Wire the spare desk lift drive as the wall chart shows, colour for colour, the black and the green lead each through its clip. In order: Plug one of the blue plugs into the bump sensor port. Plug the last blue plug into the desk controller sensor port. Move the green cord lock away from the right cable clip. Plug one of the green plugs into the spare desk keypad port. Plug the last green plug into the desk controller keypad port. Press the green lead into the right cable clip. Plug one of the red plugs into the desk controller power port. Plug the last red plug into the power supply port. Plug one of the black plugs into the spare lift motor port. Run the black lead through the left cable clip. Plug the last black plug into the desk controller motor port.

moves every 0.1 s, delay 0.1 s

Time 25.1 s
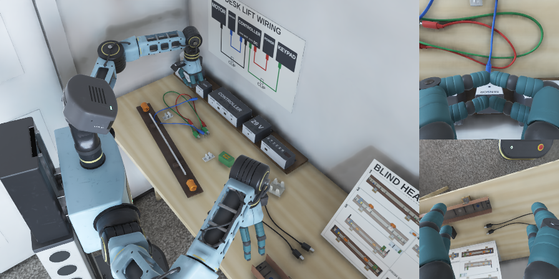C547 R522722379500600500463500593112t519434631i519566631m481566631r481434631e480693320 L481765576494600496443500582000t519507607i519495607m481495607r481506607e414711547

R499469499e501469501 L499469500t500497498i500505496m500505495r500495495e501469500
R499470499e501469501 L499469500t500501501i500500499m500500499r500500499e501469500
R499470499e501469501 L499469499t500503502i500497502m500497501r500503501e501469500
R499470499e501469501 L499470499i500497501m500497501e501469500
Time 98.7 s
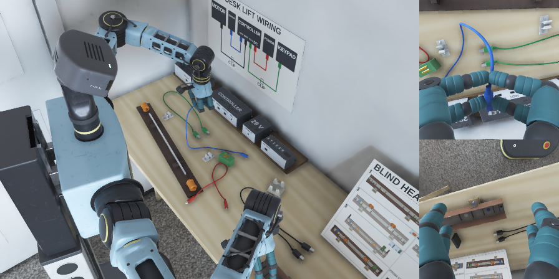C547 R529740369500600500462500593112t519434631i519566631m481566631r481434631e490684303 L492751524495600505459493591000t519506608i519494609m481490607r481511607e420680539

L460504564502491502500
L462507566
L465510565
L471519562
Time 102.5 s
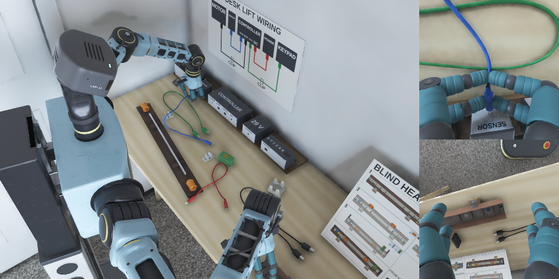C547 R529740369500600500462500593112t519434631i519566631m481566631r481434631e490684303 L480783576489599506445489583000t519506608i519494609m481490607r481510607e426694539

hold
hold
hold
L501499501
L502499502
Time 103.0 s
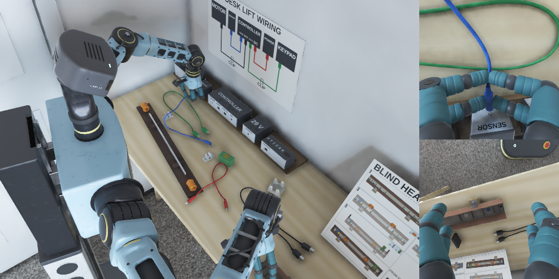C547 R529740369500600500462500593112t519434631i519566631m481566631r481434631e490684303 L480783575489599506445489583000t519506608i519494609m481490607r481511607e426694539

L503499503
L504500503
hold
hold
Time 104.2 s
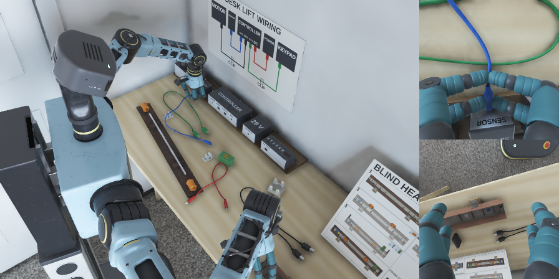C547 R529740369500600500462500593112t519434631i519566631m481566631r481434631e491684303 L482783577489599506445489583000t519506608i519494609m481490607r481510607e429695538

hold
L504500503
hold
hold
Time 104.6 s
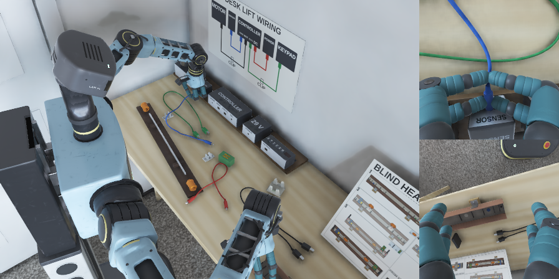C547 R529740369500600500462500593112t519434631i519566631m481566631r481434631e491683304 L483783578489599506445489583000t519506608i519494609m481490607r481510607e431695538

hold
L502499501
L501499501i500516484
Lt500495495i500510489m500510493r500490492
L501499501t500505499i500498496m500500499r500500498
Lt500512501i500488500m500492502r500508502
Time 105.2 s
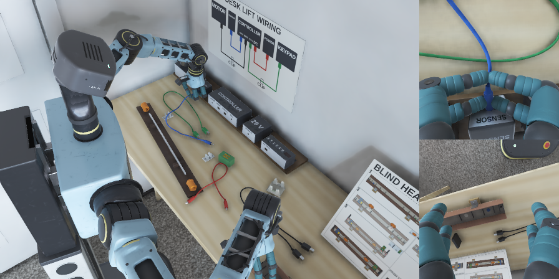C547 R529740369500600500462500593112t519434631i519566631m481566631r481434631e491683303 L483783578489599506445489583000t519506608i519494609m481490607r481510607e430695538

Lt500512502i500487501m500491502r500509502
Lt500510502m500491502r500509502
L499499500t500504501m500495501r500508502
Lm500499500
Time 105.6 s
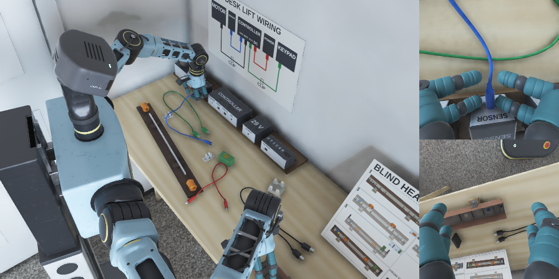C547 R529740369500600500463500593112t519434631i519566631m481566631r481434631e490684303 L483783578489599506445489583017t519517609i519484609m481483608r481516608e430695538

L498498501r500506501
L497491500m500501500
L495481499r500504501
L491469495499500498500
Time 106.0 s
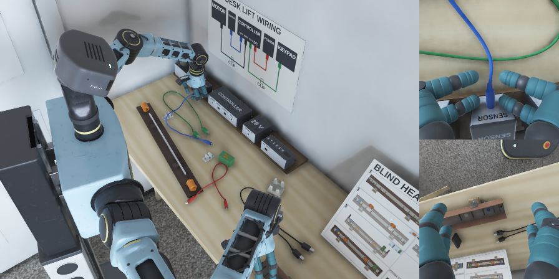C547 R529740369500600500462500593112t519434631i519566631m481566631r481434631e490684303 L483782578489599506445489583023t519519609i519481609m481481609r481522609e430695538

L485459490498500497500r500498500
L477450484497500495500r500497499
L471444479496500493500r500496499
L470447479496500493500
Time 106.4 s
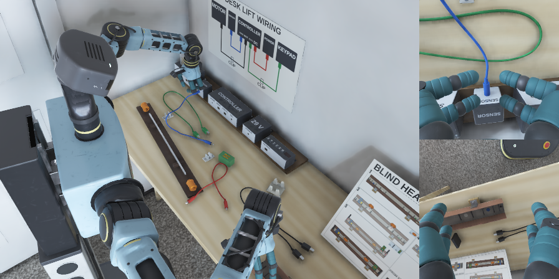C547 R529740370500600500462500593112t519434631i519566631m481566631r481434631e490684303 L479769575493600505445492583023t519519609i519481609m481481609r481521609e420690540

L474456481496500493500
L482471487
hold
L496494496498500500500
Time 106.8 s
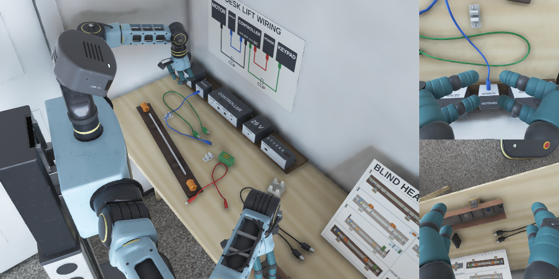C547 R529740369500600500462500593112t519434631i519566631m481566631r481434631e491684303 L471756569500600502445499583023t519519609i519481609m481481609r481519609e402689540

hold
hold
hold
hold
hold
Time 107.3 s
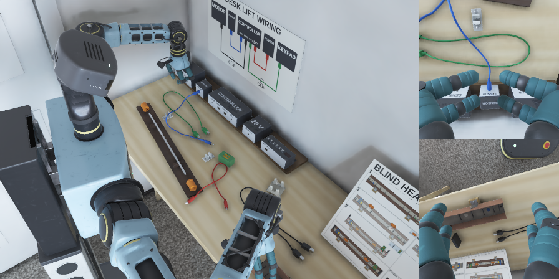C547 R529740370500600500462500593112t519434631i519566631m481566631r481434631e491684303 L471756569500600500445500583023t519519609i519481609m481481609r481519609e401689540

Lt500502503i500499503m500498503r500502503
Lt500511513i500489513m500488513r500511513
Lt500526520i500472521m500471521r500529521
Lt500537518i500460519m500460519r500540519
Lt500535509i500465511m500465511r500535511
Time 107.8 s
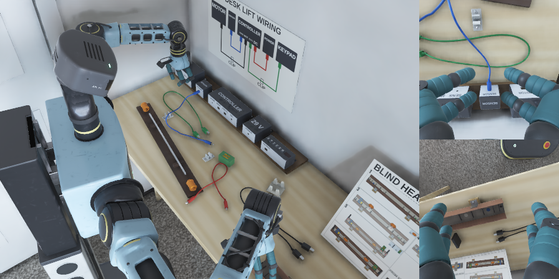C547 R529740370500600500462500593112t519434631i519566631m481566631r481434631e491684303 L471756569500600500445500583044t519531622i519471621m481471621r481529621e401689540

Li500479503m500480503r500520503
Li500489499m500489499r500511499
Li500495499m500495499r500505499
Lt500501500
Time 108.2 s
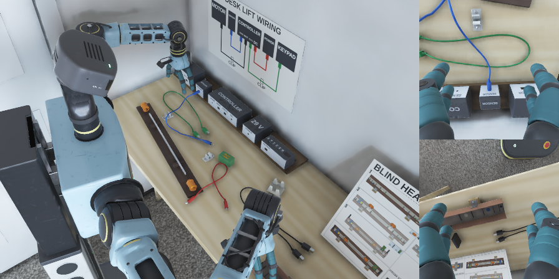C547 R529740370500600500462500593112t519434631i519566631m481566631r481434631e491684303 L471756569500600500445500583112t519565631i519437632m481437631r481563632e401689540

L499499496500503500500t500488500i500512500m500512500r500488500
L499500489500510500500i500512500r500488500
L498500480500519500500t500489500i500511500m500512500r500489500
L498501470500529500500t500490499i500510499m500511499r500490499
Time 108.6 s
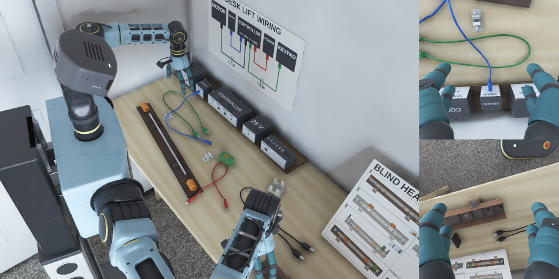C547 R529740370500600500462500593112t519434631i519566631m481566631r481434631e491684303 L471756568500600500446500584104t519560632i519440632m481440631r481560632e401689540

L498502463500536500500t500489500i500511500m500511500r500489500
L499502459500539500500t500489500i500511500m500512500r500489500
L500502458500541500500t500488500i500512500m500512500r500488500
L500502458500541500500t500488500i500511500m500512500r500489500
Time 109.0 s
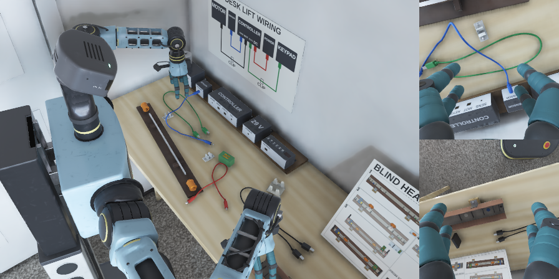C547 R529740369500600500462500593112t519434631i519566631m481566631r481434631e491684303 L471756560500600501473499596077t519546631i519453631m481454631r481547631e397691539

L501503458499541500500t500488500i500511500m500512500r500489500
L501504457499541500500t500488500i500512500m500512500r500488500
L502510454499538500500t500488500i500512500m500512500r500488500
L502521450499532500500t500488500i500512500m500512500r500488500
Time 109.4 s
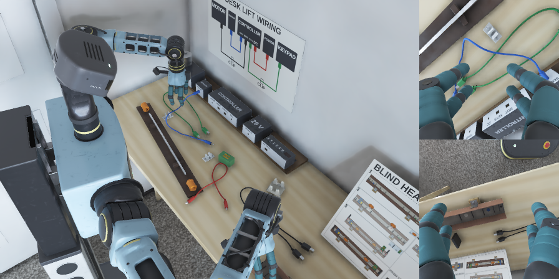C547 R529740369500600500462500593112t519434631i519566631m481566631r481434631e491684303 L471757545500600501522499597047t519530631i519467631m481469631r481533631e396691539

L502529451499523500500i500513500m500512500r500487500
L501532458t500494500i500506500m500505500r500494500
L500526469499506500500t500496500i500506500m500505500r500494500
L499517482t500496498i500505498m500505498r500495498
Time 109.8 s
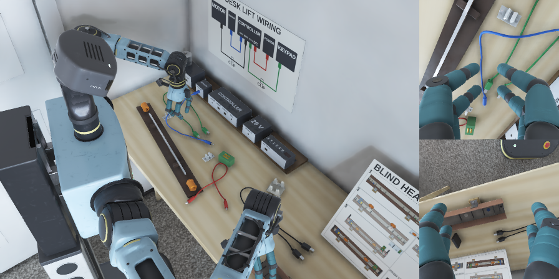C547 R529740369500600500462500593112t519434631i519566631m481566631r481434631e491684303 L472765531500600500550500587022t519518631i519480632m481481631r481519631e398692539

Lt500491497i500515495m500514495r500486495
Lt500500501i500502500m500501500r500498500
Lt500502501
hold
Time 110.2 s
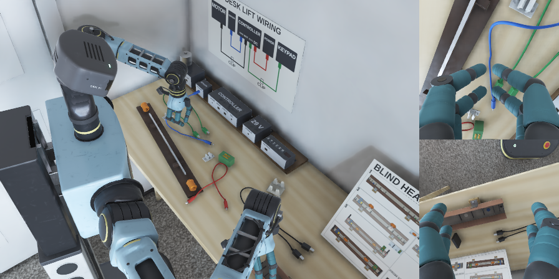C547 R529740369500600500462500593112t519434631i519566631m481566631r481434631e491684303 L472769526500600500551500586006t519511630i519490629m481490629r481511629e400692539

hold
L499507500
L500516501
L500528501
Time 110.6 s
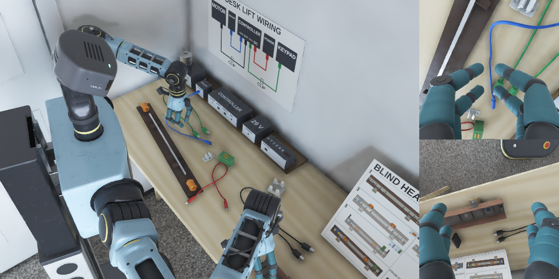C547 R529740369500600500462500593112t519434631i519566631m481566631r481434631e491684303 L472769526500600500551500586014t519515631i519485631m481485631r481515631e400692540

L500535501
L500534501
L499530500
L499523500
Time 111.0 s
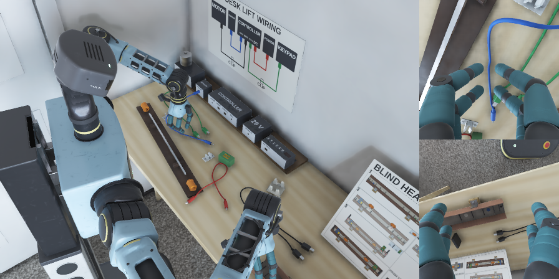C547 R529740369500600500462500593112t519434631i519566631m481566631r481434631e491684303 L472779526499600500551501586014t519515631i519485631m481485631r481515631e404693540

L499518499
L499512500
hold
Lt500496500i500504500m500504500r500496500
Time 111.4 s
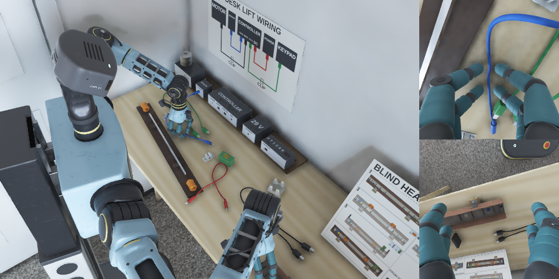C547 R529740369500600500462500593112t519434631i519566631m481566631r481434631e491684303 L472785527500600500551500586014t519515631i519485631m481485631r481515631e406694540

L499506500500500500500
hold
Lt500496500i500504500m500504500r500495500
Lt500496500i500504500m500504500
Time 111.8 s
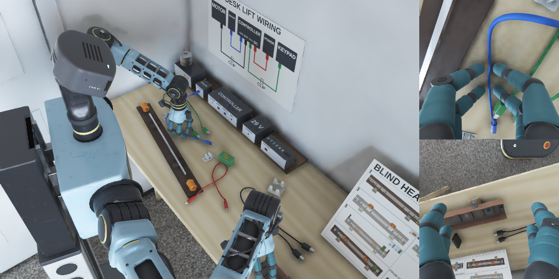C547 R529740369500600500462500593112t519434631i519566631m481566631r481434631e491683304 L472785526500600500551500586010t519512631i519487631m481487631r481513631e406694540

Lt500496500i500504500m500504500r500495500
Lt500496500i500504500m500504500r500495500
Lt500496500i500504500m500504500r500495500
Lt500496500i500504500m500504500r500495500
